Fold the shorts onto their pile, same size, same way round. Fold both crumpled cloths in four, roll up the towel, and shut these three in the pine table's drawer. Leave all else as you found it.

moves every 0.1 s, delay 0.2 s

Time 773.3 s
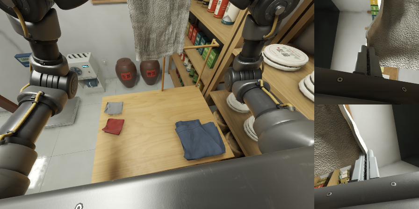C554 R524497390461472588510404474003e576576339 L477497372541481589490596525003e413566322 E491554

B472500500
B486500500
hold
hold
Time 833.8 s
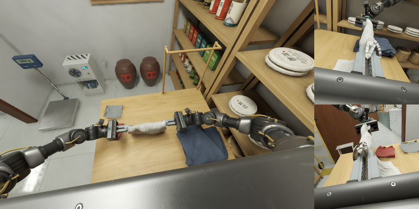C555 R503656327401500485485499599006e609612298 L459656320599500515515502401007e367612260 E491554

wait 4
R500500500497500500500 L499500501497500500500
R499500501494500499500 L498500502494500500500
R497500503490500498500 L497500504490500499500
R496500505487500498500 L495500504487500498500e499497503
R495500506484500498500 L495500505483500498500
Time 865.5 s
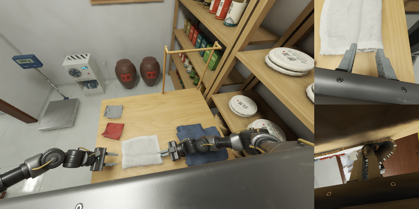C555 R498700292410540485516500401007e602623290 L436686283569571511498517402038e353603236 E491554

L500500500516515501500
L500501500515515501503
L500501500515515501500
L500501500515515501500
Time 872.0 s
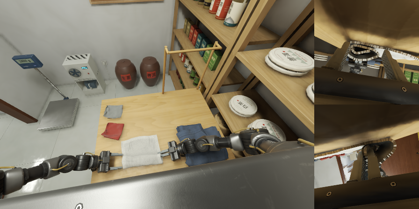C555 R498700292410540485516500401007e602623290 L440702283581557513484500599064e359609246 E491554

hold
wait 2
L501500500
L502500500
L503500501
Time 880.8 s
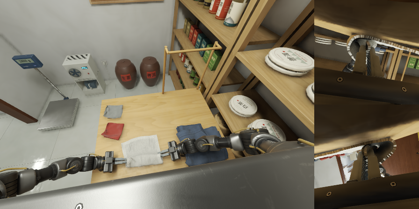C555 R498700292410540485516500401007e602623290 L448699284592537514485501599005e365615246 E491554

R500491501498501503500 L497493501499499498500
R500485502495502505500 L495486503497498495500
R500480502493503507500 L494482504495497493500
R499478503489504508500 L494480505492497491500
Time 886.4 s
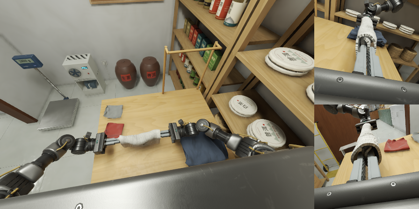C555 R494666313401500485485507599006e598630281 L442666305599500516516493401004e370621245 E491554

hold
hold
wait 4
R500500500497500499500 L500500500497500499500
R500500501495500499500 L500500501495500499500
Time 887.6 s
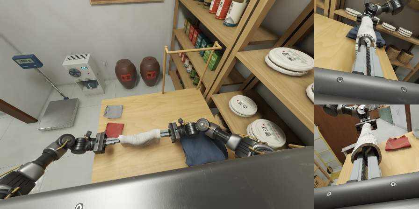C555 R494666313401500485485517597006e597630281 L441666305599501516515483403004e371621246 E491554

R499500505481500497500 L498500504481500497500
R500500504480500496500 L498500504480500497500
R499501503480500497500 L498500504481500497500
R499501503481500497500 L498500503481500497500
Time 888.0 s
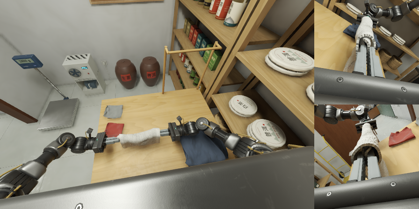C555 R494666315401500485486537592006e596631281 L441666306599500516515463408004e372622247 E491554

R499501503481500497500 L499500503481500497500
R499500503481500496500 L499500503480500498500
R500500502480500496500 L499500502480500498500e499498503
R500501502481500497500 L498501502481500497500
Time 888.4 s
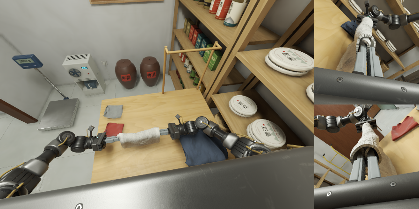C555 R494666316401501485489559580006e594631281 L440666308599500515513441420004e373622249 E491554

R500501502481500497500 L498501501481500497500
R499501502481500497500 L499501502481500497500e501499502
R499501501480500497500 L499500501481500497500
R500501500480501497500 L499500501481500497500
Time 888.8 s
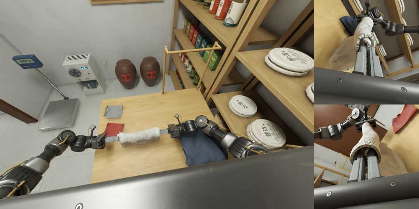C555 R493667317401502485492577563006e592632281 L439667309599501515510422438004e374622250 E491554

R500500500481501496500 L499501500480500498500e499498499
R500501500481501496500 L500501500480499498500
R499502500481501496500 L500502499480499498500
R499503499481501496500 L499503499481499498500
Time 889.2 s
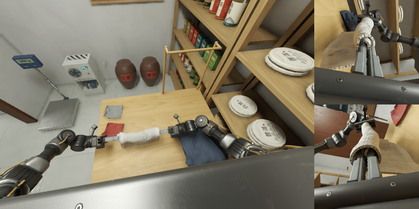C555 R493667317401503485496591542006e590633280 L439667309599502515508409459004e374622251 E491554

R500504500481501495500 L499503500481499499500e500500499
R500504500481501495500 L500504500481499499500
R500505500481501496500 L500505500480499499500e497499498
R500506499481501496500 L500506499481499499500e499500500
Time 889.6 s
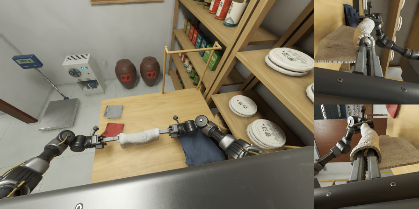C555 R493668317401505486502598518006e589634279 L439668309599503516506402484004e374623250 E491554

R500507499481501496500 L499506499481499499500
R499507499481501495500 L499507499481499499500
R500507499481501495500 L500508499480499499500e500500502
R500507499481501495500 L500507499480499499500e500499502
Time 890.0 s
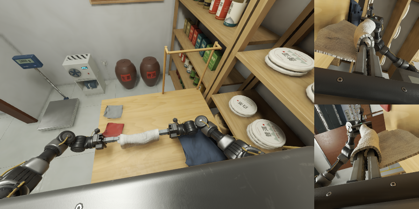C555 R493671317401506486507599493006e587635279 L439670308599506516505400509004e374622250 E491554

R500508499481502495500 L500507499481499499500e501500502
R500508499481502495500 L500508499481499498500e503499503
R500508499481502496500 L500509498480499498500e502499504
R500508499481501496500 L500508498480498499500e501501503
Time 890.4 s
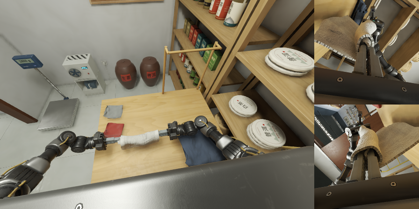C555 R493674316401509486514594469006e585635279 L439673308598509516503406533004e374622251 E491554

R500509498481502495500 L500509498481498500500
R501510497482503493500 L501510497481497501500
R501511494482503493500 L501511495481497501500
R501511493482503493500 L501511493480497501500
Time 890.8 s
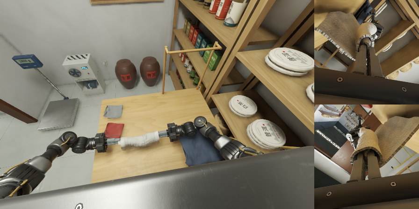C555 R493677316402512485518583447006e583636279 L439677307598511515501417556004e375623252 E491554

R501513491482503493500 L501512492481497501500
R502513491482504493500 L501513491481497502500e498502490
R502514490482504493500 L502514489481497502500e498502490
R502514489481503493500 L502513489481497502500e499502491
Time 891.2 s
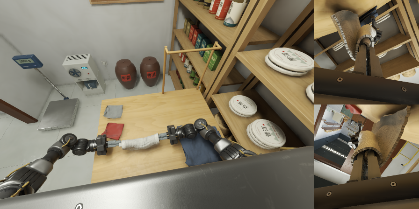C555 R493681313403518486522567429006e583637276 L439681305597516516499434575004e377625250 E491554

R502513489482503493500 L502513488481496501500
R502513489483503493500 L502513488481497501500
R502513487485504493500 L502513487483497502500
R502513485487504493500 L502513486486497503500
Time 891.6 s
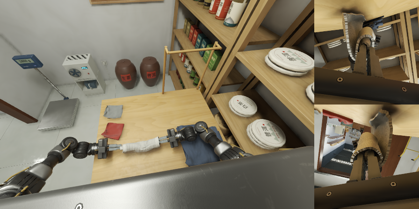C555 R494686309404523486524546414006e582639272 L440686301596522515496454589004e377626246 E491554

R502513484489503493500 L502513483488496503500
R502512482490503494500 L502512482489496503500
R503511482490503494500 L503512481488497503500
R503512480490504494500 L503511482488497503500
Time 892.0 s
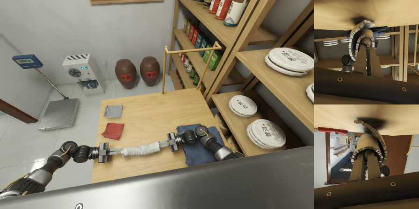C555 R495692303406530486523528407006e582640266 L441692294595529515493473596004e378628239 E491554

R503510482491503494500 L504510482490497503500
R503509481492503495500 L503509481492497503500
R503507483494502496500 L503507483494498502500
R502506485495502497500 L502505485495498502500
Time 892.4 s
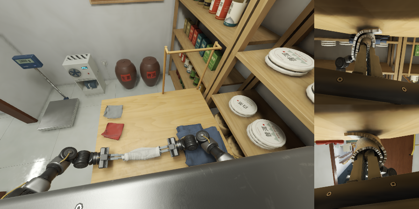C555 R496696297407535486521516403006e583641260 L442695288593534514491484598004e378629234 E491554

R501504489497501498500 L502504489496499501500
R501503493498501498500 L501503493497499501500
R501502496
hold
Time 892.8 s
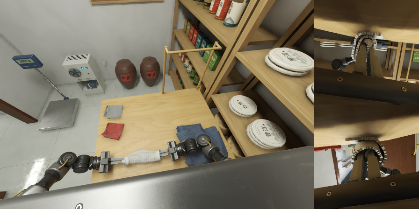C554 R496698292408537486519510402006e583642255 L443697283592537514489490599004e379629228 E491554

L500500500
R500500500499500500500
hold
L500500500499500500500
R500500501498501500500 L500500500498500500500
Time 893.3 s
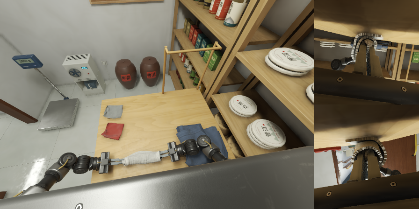C555 R497698291408538486519509402006e583642253 L443698282592537514489490599004e379630227 E491554

R500500501496501499500 L500500501496499500500
R499500502494502499500 L500500502495498500500
R499500502493503498500 L500500503493497500500
R499500503491504498500 L500501503491496499500
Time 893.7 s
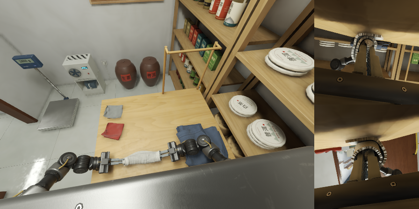C555 R496698291409538486518506402006e583642254 L443698283592537514487494599004e379630228 E491554

R499500503490504498500 L500501503490496499500
R499500504490504498500 L500501503490496499500
R499501503491504498500 L500501503490496500500
R499501502492503498500 L500501503491496500500
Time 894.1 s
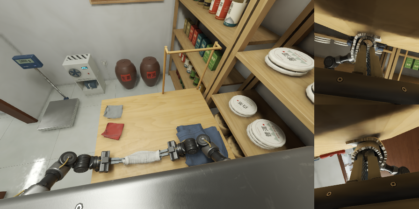C555 R496698292409538486513494401006e582642255 L443698284591538514483506598004e380630229 E491554

R499501502493503499500 L500501502493497500500
R500500502495502499500e493502500 L500500501495498500500
R500500501496501499500 L499500501e504503501
hold
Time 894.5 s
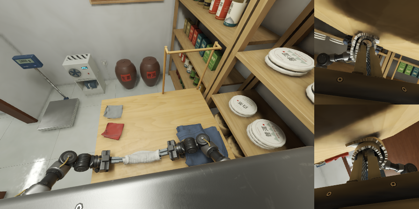C555 R496698293409539486509486401006e581642255 L443698285591539514479514597004e380631229 E491554

hold
hold
R500500500500500500506
hold
hold
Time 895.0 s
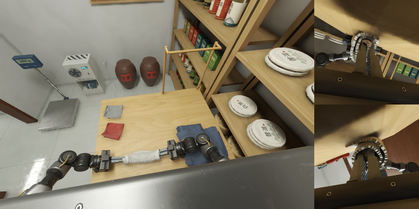C555 R496698293409539485509483402006e579642255 L443698285591539514479516596004e382631229 E491554

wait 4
R501500500
R502499500
R504499500
R505498501e499501497
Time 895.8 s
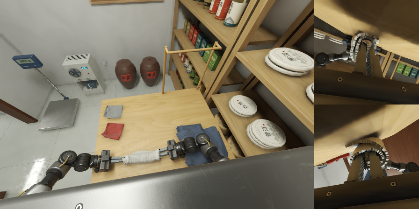C555 R496698293409539485509483402012e579642255 L443698285591539514479516596004e382631229 E491554

R507498501e499501497
R507497501
R508498501 L500500500
R509497502
